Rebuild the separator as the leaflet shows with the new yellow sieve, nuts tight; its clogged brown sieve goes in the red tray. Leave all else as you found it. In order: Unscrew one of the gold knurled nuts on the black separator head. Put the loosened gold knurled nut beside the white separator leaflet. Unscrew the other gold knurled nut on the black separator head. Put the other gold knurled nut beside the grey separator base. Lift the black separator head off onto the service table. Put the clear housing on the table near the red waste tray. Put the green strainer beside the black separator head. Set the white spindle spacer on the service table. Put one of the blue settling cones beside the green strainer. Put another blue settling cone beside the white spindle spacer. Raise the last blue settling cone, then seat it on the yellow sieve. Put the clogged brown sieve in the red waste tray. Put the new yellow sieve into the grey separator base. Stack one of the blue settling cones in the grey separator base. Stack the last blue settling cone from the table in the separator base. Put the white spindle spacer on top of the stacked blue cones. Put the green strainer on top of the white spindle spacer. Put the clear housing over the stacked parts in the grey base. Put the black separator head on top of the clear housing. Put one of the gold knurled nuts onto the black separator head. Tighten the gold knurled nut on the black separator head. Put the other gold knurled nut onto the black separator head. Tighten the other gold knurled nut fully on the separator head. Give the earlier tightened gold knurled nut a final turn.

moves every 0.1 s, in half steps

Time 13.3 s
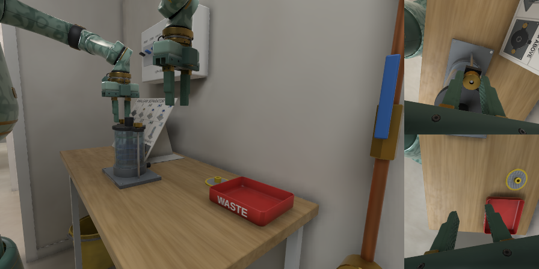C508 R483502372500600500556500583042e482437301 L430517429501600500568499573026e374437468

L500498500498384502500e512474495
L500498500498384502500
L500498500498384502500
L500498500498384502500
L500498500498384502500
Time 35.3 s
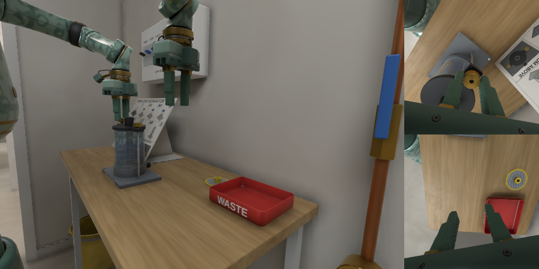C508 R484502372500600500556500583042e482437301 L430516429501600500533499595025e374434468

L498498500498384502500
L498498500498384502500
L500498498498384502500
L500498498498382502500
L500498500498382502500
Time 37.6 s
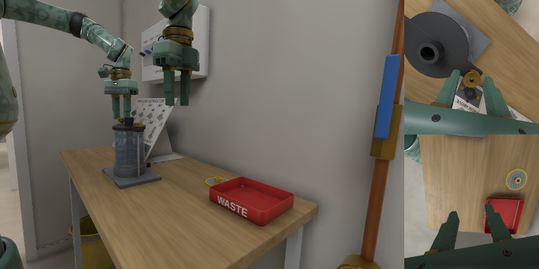C508 R484502372500600500556500583042e482437301 L430515429500600499416501554037e377426466

L498502500502604500500
L498502498502606498500
L500502498500602498500
L500502500500582500500
L500502502500556500463
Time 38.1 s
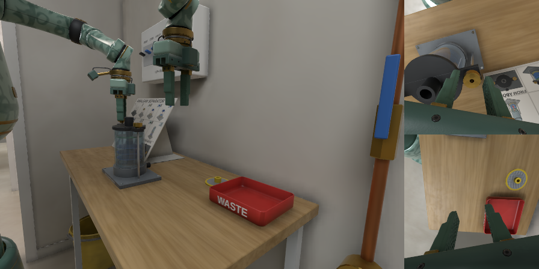C508 R484502372500600500556500583042e482437301 L430515429500600500487500599037e375432467

L498502500500510500500
L500498498500466500500
L500498500500430500500
L500498500500406500500
L500498498500396502500
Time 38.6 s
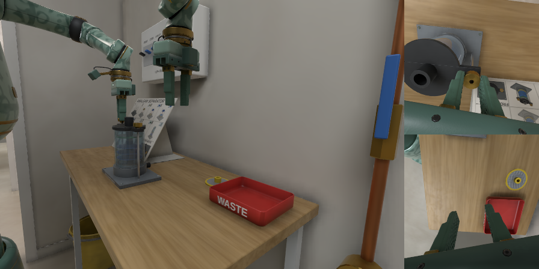C508 R484502372500600500556500583042e482437301 L430516429500600500440500580024e376430467

L500498498500394502500
L498498500500394502500
L498498500500398500500
L500500500500418500500
L500498500500440500500
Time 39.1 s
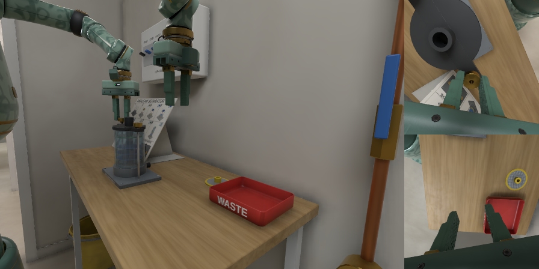C508 R484502372500600500556500583042e482437301 L430516429500600500400500506024e378425465

L498494500500468500500
L498490500500490500500
L500492500
hold
hold
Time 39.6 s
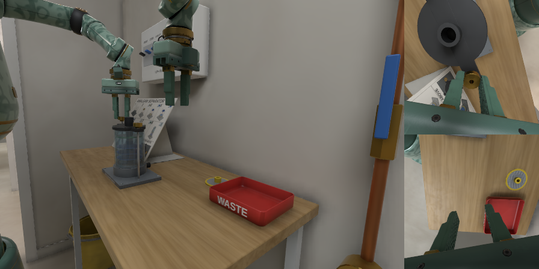C508 R484502372500600500556500583042e482437301 L430514429500600500400500496024e378423465

R494500502500498500500 L498486498
R491500509 L498472500500504500500
R483500515500496500500 L497460512500524500500
R477500520500492500500 L492462525500550500500
R468502528500488500500 L488486535500578500500
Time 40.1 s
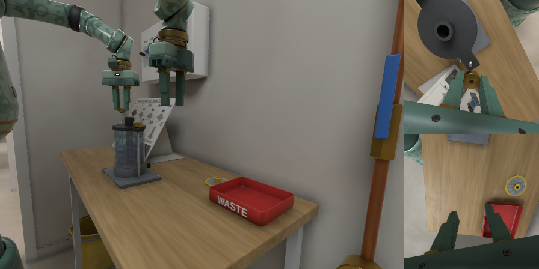C508 R480502375500600500553500585042e483437304 L429507432500600500401500515024e375420467

R458504537500486500500 L489512539500598500500
R451504543500484500500 L490532537500606498500
R447504548500484500500 L490540533500608498500
R445504550500482500500 L492544529502608498500
R445504550500482500500 L492548529502608498500e486546505
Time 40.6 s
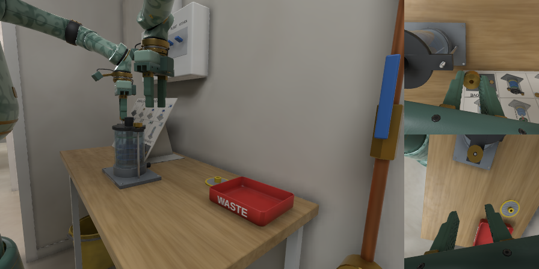C508 R466503388500600499538501592042e482438317 L427516442500600500466500594024e368432472

R445506550502482500500 L492550527500608498500e488542503
R445506550502482500500 L492550527500608498500
R449504546500484500500 L492550525502608498500
R457506539500486500500 L492550525502608498500
R470514526500490500500 L494558524500608498500
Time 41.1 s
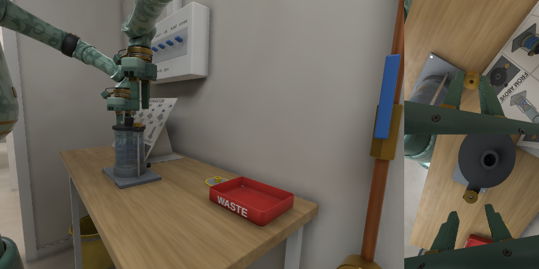C508 R454505400500600499525500597042e479440333 L425529448500600500553500585024e364443473

R481522515502494500500 L494568524500604498500
R490520507 L495586520502584498500
R496512502 L497598514502560498500
R500506500 L498586506502532498500
L498564500502512498500
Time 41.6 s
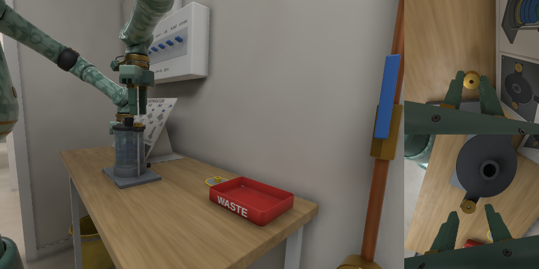C508 R452509402500600500522500597042e477443335 L423553453499600500594501533024e363459467

L500540498e509520485
L500524498500500498500e507510491
L502510498
hold
hold
hold
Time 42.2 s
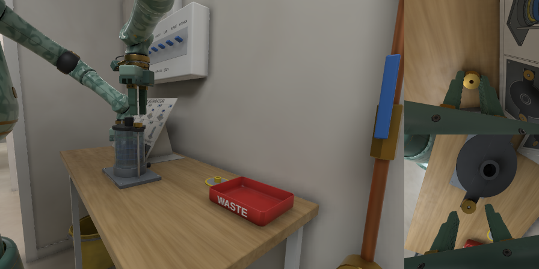C508 R452509402500600500522500597042e477443335 L424558453500600500595500533024e365462465

R498506496
R498516494
R500528494
R500536494498500500500
R500532496
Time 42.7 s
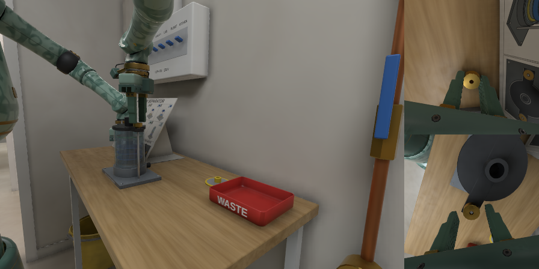C508 R452515401500600500522500597042e477447335 L424558453500600500595500533024e365462465

R500522498
hold
R498502498502500500460 L498500500500500500518
R500500500502500500460
R500500500500500500473
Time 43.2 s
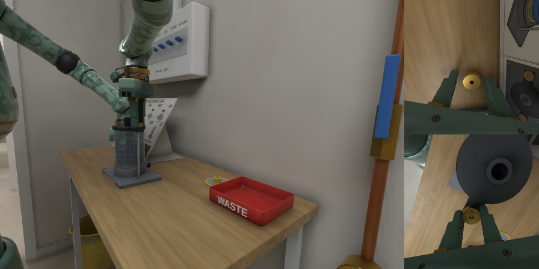C508 R452518401500600500522500597025e476449334 L423558453500600500594500533042e365462465

hold
R500500498500496500500 L500496498
R500500498500476500500e498510498 L500484498
R500500498500450500500 L500466500502502500500
R500500498500420500500 L496438502504510502500
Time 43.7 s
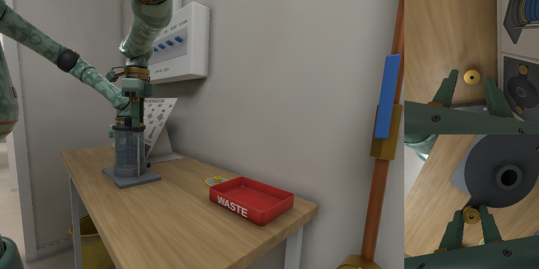C508 R452518401500600500504500600025e476450334 L423555453500600500595500532042e364460466

R500500498500396500500 L490412507510524503500
R500500498500386500500 L481392511524556504500
R500498498500384500500 L471382518540586503500
R500498498500384500500 L467378522546600495500
R500498498500384500500e494520494 L467378522545600489504e434424537
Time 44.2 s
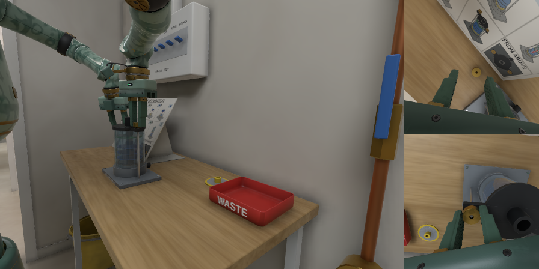C508 R452518401500600500411500545025e475453333 L417523458512595528594498466042e357442476

R500498498502384500500 L471390520539590483500
R500498498502384500500 L479408513531576482500
R500498498500384500500 L485434509521554485500
R500498498500384498500 L490458505513534489500
R500498498500384498500 L496480502506518496500
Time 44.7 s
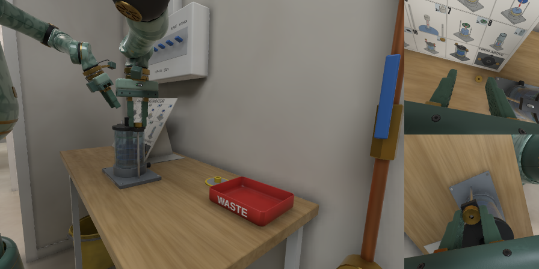C508 R451518401499600500418499443025e474457332 L413504460541585533564500423046e336432481

R502498498500384498500
R502498498500384500500
R502498498502384500500e494518496
R502498498502384498500 L500500498
R502498498502384498500
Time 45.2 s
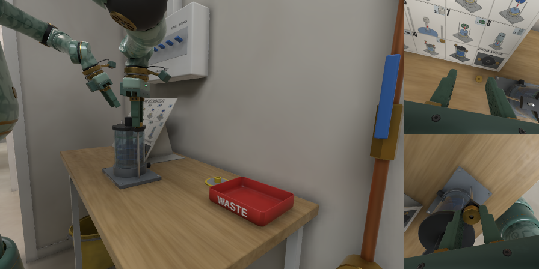C508 R451518401500600499513499401025e472461332 L413504461541585533563500422046e335432482

R502498498502382500500
R502498500502384500500
R502498500502384500500
R502498500502384500500e492518497
R502498500502384500500
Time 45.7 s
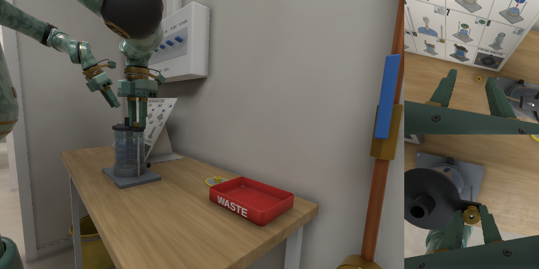C508 R451518401500600499589500455025e471464332 L413504461541585533563500422046e335432482

R502498500502384500500
R500498500502384500500
R500498500502388500500
R500498500502408500500
R500498500500434500500e492512499
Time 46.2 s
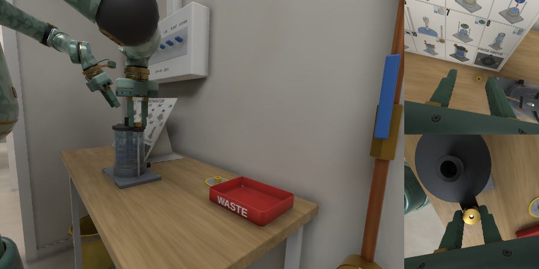C508 R452518401500600500585500552025e469467331 L413504461541585533563500422046e335432482

R500498500500464500500
hold
R500498500500498500500
hold
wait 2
R500498500500532500511
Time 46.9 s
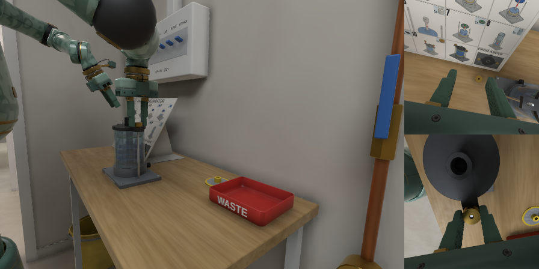C508 R452518401500600500576501565025e468469331 L413504461541585533563500422046e335432482

R500498498500566500500
R500498498500592500500
R500500500500610500500
R498500500500618500500
R500500498500620500500
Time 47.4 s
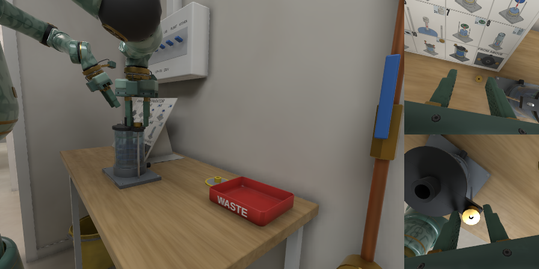C508 R452518401500600500599500485036e470465331 L413504461541585533563500422046e335432482

R500500498500620500500e504492500
R500498500500620502500
R498498500500620502500
R500500498498620500500
R500500498498620500500
